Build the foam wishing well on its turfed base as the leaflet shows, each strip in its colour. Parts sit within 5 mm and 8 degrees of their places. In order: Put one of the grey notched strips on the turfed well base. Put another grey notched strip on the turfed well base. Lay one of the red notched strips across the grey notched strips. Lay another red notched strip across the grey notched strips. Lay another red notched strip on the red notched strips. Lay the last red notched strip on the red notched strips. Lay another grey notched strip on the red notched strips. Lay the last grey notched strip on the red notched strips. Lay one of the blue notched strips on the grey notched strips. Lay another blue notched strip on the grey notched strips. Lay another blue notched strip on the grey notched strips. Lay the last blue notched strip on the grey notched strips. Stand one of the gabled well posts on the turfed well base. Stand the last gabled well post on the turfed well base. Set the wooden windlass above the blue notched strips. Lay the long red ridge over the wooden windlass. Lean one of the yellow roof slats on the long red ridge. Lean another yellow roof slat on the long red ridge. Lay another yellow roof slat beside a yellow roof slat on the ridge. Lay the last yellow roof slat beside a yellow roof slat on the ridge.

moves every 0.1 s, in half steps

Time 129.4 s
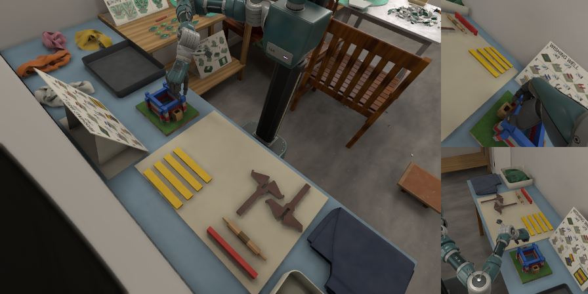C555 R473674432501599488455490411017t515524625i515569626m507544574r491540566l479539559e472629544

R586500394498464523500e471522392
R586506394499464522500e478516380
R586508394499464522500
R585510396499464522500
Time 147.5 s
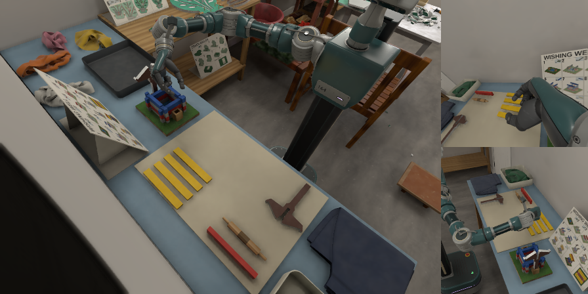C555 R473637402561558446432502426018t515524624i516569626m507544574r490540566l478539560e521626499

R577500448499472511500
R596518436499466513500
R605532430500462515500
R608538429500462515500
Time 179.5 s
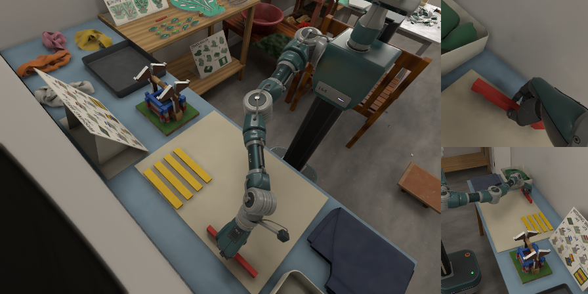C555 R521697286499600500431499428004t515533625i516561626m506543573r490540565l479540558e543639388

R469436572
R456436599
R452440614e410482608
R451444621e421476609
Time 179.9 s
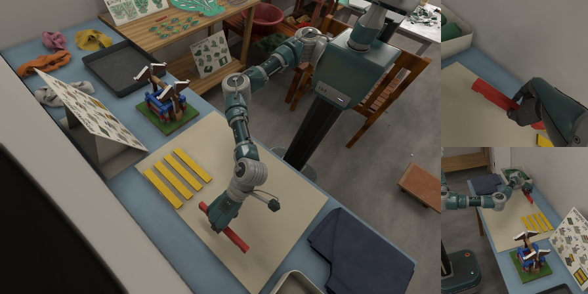C555 R513684304499600500431499428005t515533625i515561626m506544572r490540564l479540558e524636406

R451446621e434476615
R450448622e446482616
R448448621501502498500e457480617
R447450623e467478615
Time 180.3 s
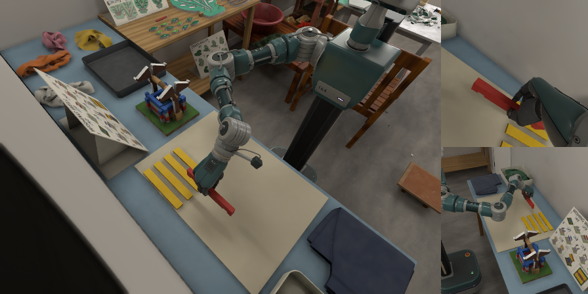C555 R502674330499600499430499428005t515533625i515561626m506544572r490540564l479540558e511631431

R447452623e477480617
R447454623e487482619
R447456623e495480615
R449456624502500501500e503478612
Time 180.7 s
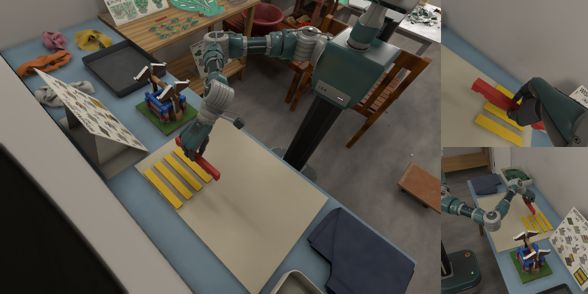C555 R490664356499600499430499429005t515533625i515561626m506544572r490540564l479540558e508627457

R450456622e512482611
R448456621e520482609
R447460623501502498500e526478605
R447460623
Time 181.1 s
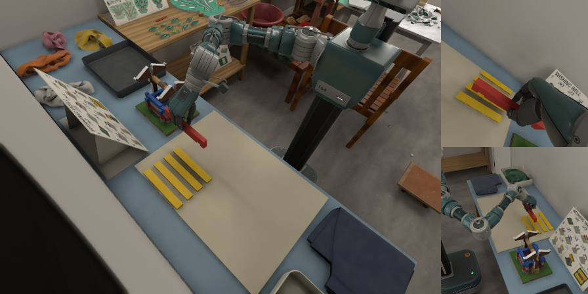C555 R479655382499600499429499429005t515533625i515561626m506544572r490540564l479540558e512623480

R447462623
R447462623
R447464623
R447466625502502501500
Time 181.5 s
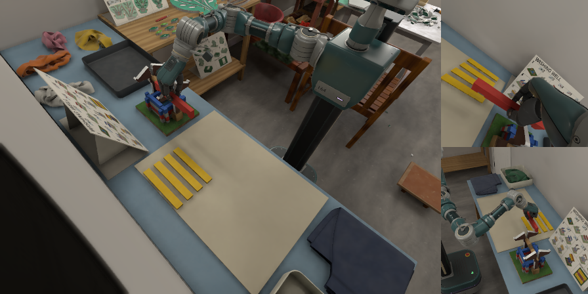C555 R467647409500600499429500429005t515533625i515561626m506544572r490540564l479540558e520620497

R447468625
R447472623
R449480620
R457494602
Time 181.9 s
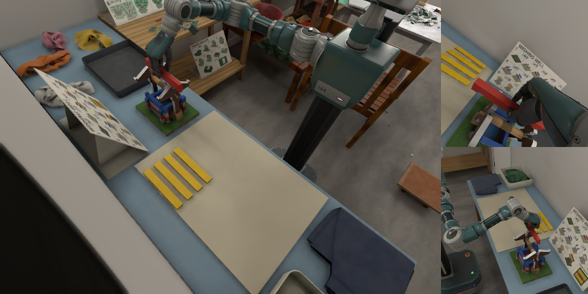C555 R455642435500600500429500430005t515533625i515561626m506544572r490540564l479540558e527619507

R473514567
R489522534
R497514512
hold
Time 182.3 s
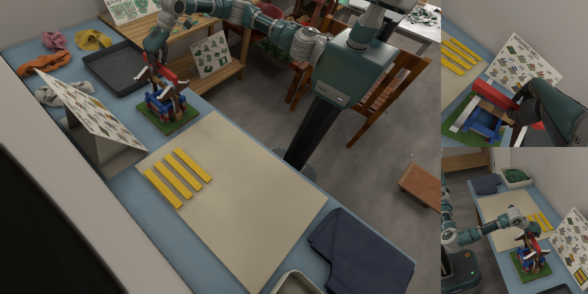C555 R451645445500600500429500430005t515533625i515561626m506544572r490540564l479540558e530619511

hold
hold
R504498500
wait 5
R503498497
hold
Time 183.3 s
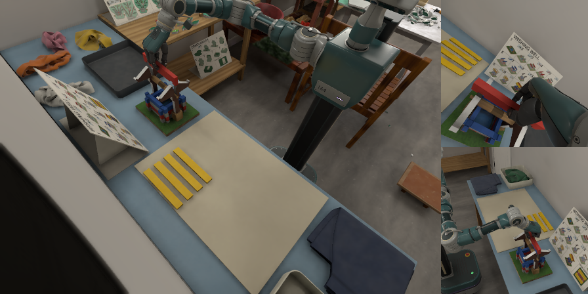C555 R451645444500600500429500430005t515533625i515561626m506544572r490540564l479540558e529619511

R505498498
hold
hold
R503502499498498499500
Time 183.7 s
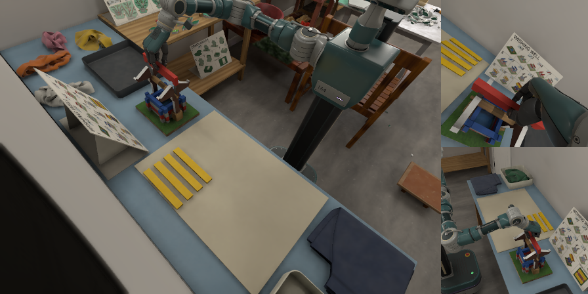C555 R451645444500600500429500430005t515533625i515561626m506544572r490540564l479540558e530619511

R503508497499496497500
R503510497
R504510500
R504512500
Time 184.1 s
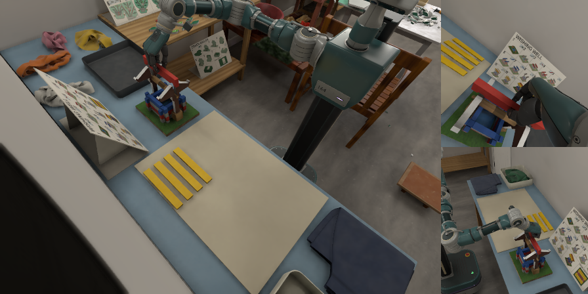C555 R451647444501600500430501429005t515533625i515561626m506544572r490540564l479540558e529619511

R504514500
R503514499
R503514499
R503508499
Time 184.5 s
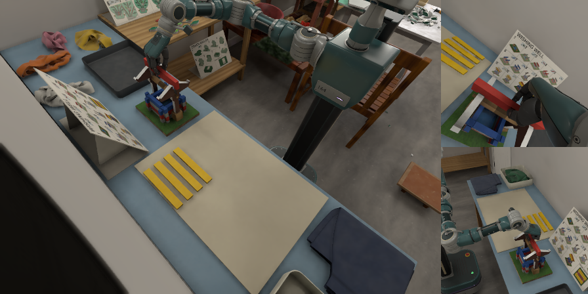C555 R451651444501600500430501429005t515533625i515561626m506544572r490540564l479540558e530619511

hold
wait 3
R504500502
R501502503
R501506503
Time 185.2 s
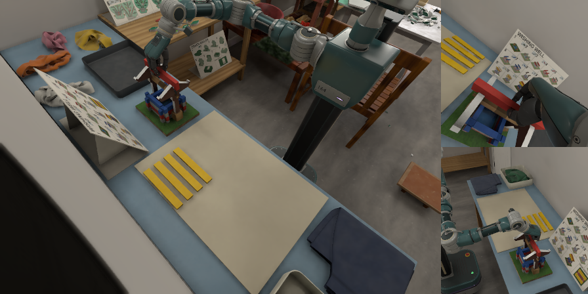C555 R451652444501600500430501429005t515533625i515561626m506544572r490540564l479540558e530619511

R503508499
R504508500
R504506500
hold
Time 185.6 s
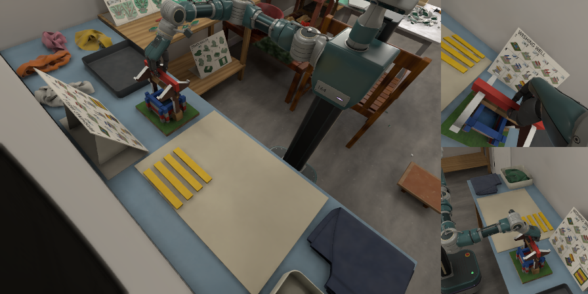C555 R451653444501600500430501429005t515533625i515561626m506544572r490540564l479540558e531619512

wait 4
Rt500501500i500499500
R503500499t499500500i500499500
Rt500499500i500501500
Rt500498500i500502500
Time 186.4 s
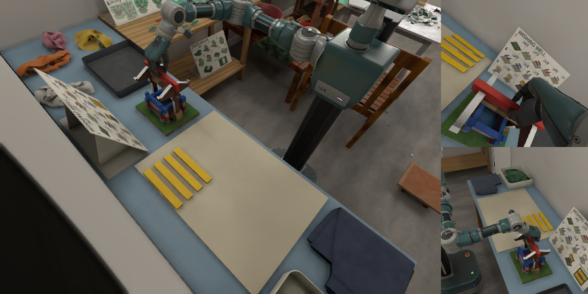C555 R451654444501600500430501429006t515532625i515561626m506544572r490540564l479540558e531619512

Rt501498500i500503500
Rt500497500i499503500
Rt500492500i499508500m500500501r500500501l500500501
Rt500492500i500508500m500500502
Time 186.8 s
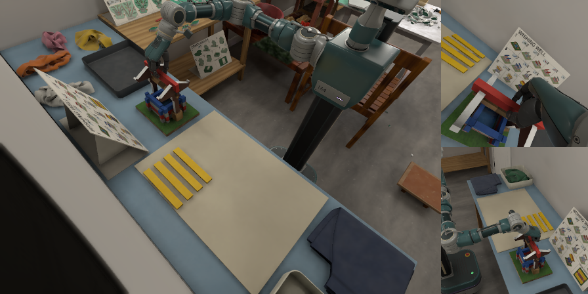C555 R451654444501600500430501429012t515528625i515566626m506544572r490540564l479540558e531619512

Rr500500502
hold
hold
hold
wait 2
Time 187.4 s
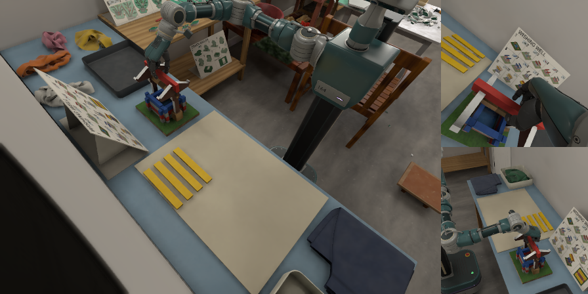C555 R451654444501600500430501429021t515522625i515572626m506544574r490540566l478540559e531619512

R504484500
R504460500
R511442481
R526438448
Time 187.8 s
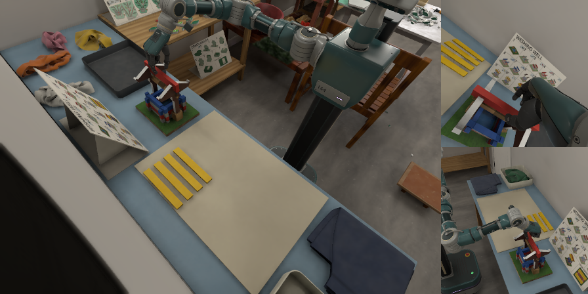C555 R452645442501600499430500429021t515522625i515572626m506544574r490540566l478540559e529619510

R539456416
R548488397
R552520387e476502467
R554538388e474502466
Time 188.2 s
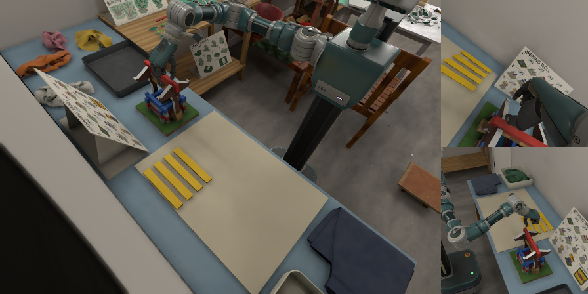C555 R462645420501600500430501429021t515522625i515572626m506544574r490540566l478540559e524620503

R552548392e473508463
R550556396e470512455
R548560397499500502500
R546566400
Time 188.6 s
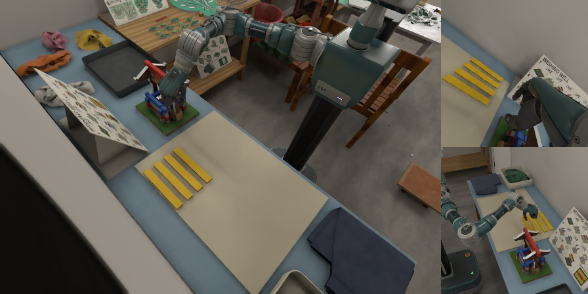C555 R472657397500600500430500429021t515522625i515572626m506544574r490540566l478540559e517622493

R546574405
R545578408
R541586416
R537594420
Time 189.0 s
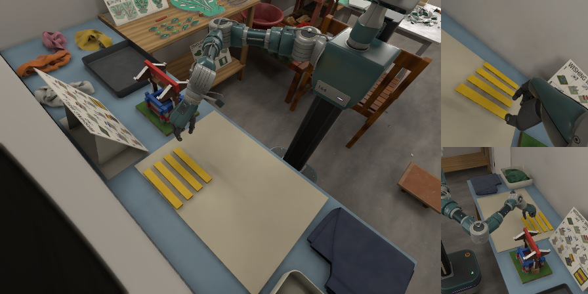C555 R480675378500600500430500429021t515522625i515572626m506544574r490540566l478540559e512628480

R533598434e488536444
R526600448e494536455
R517590468e499534469
R511570485
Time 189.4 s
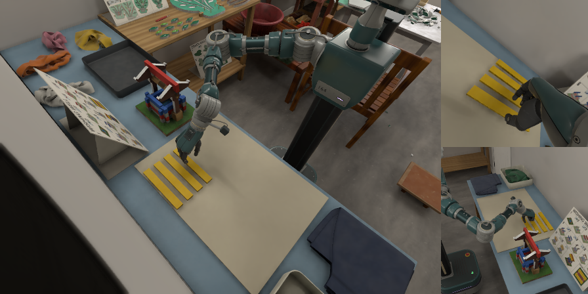C555 R484695369500600500430500429021t515522625i515572626m506544574r490540566l478540559e511636469

R504542495
R503518499
hold
hold
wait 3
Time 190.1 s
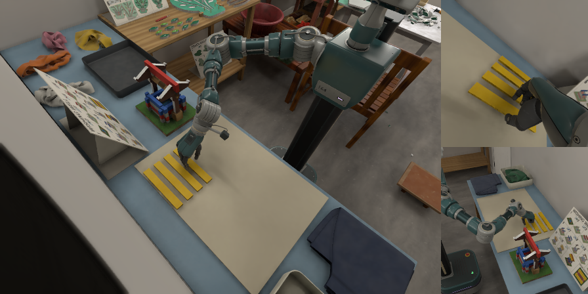C555 R484699368500600500430500429021t515522625i515572626m506544574r490540566l478540559e511638468

R504504500
R504512500
R504518500502502501500
R503518499
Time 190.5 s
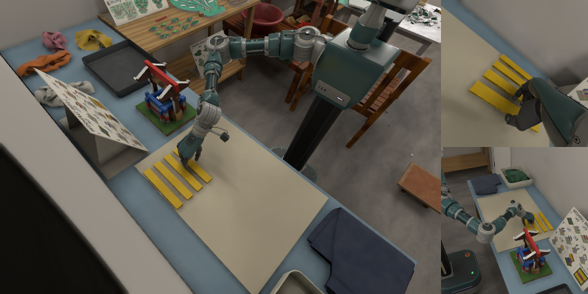C555 R485702368500600500429500429021t515522625i515572626m506544574r490540566l478540559e511639468

R503516499500500500500
R504512502
R504506502
hold
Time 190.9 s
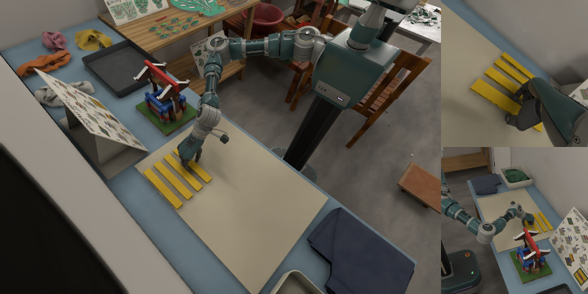C555 R485704368500600500429500429021t515522625i515572626m506544574r490540566l478540559e511640468

hold
Rt500506500i500496500
Rt500508500i500494500
Rt500508500i500494500
Rt500502499i500498499
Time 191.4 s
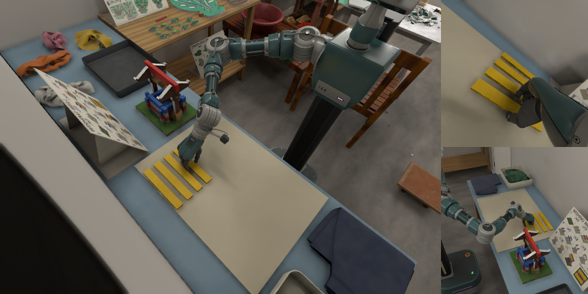C555 R485704368500600500429500429014t515527625i515568626m506544574r490540566l478540559e511640467

R503494499t500503499i500496499r500500499
R502474501503500499500m500500499r500500498l501500499
R501448503503500497500m500500498
R497418507505500494500
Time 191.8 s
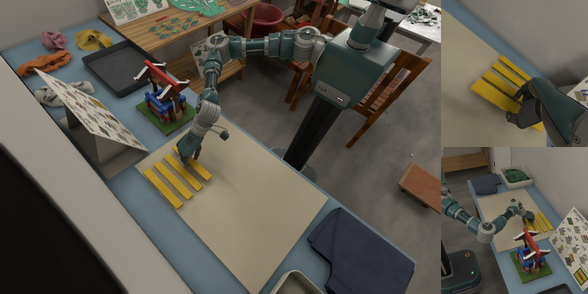C555 R485697369501600502429502429014t515527625i515568626m506544572r490540564l479540558e511638468

R491398514508500493500
R482386525510500492500e493450506
R474384537512500488500e495448511
R463388551512500488500e498452514
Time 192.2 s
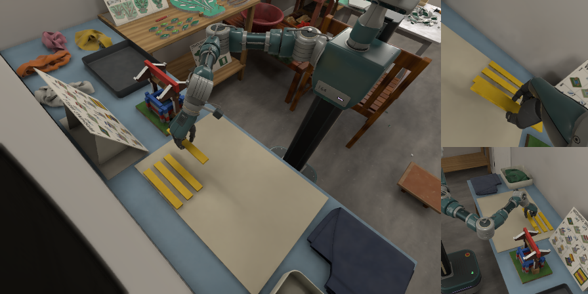C555 R480673375509599509430513430014t515527625i515568626m506544572r490540564l479540558e510629469

R458398562512500488500
R452406570512500488500
R447416577511500490500
R442426583511500490500
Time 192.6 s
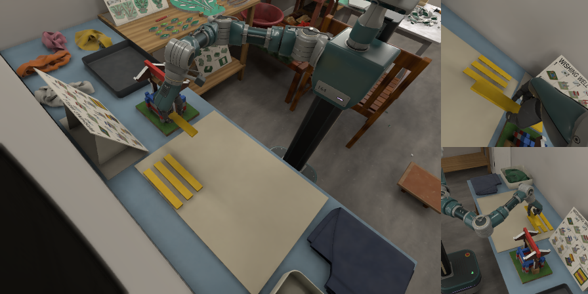C555 R469654391517597517431524431014t515527625i515568626m506544572r490540564l479540558e510621473

R438436590513500491500
R435446593514500489500
R434454595512500488500
R432464599511500490500e498472490
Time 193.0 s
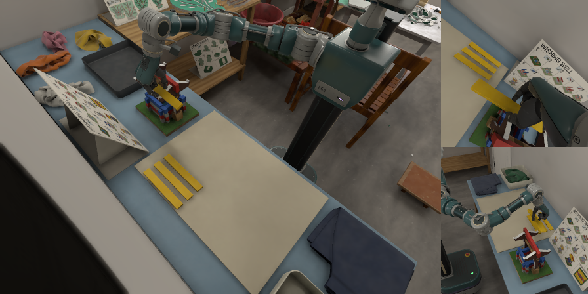C555 R455644411526593525434536434014t515527625i515568626m506544572r490540564l479540558e510617473

R431474601513500491500
R433490597513500491500
R440510587510500492500
R462526559509500495500
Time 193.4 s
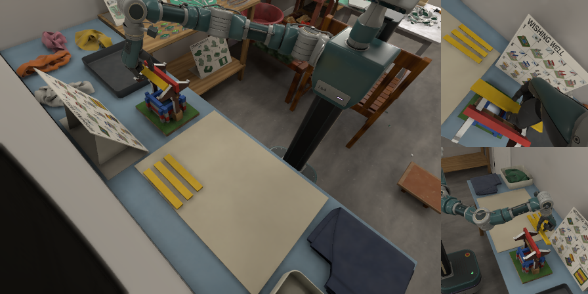C555 R442643431533589531437545437014t515527625i515568626m506544572r490540564l479540558e509612469

R485536528
R498526510504500500500
hold
hold
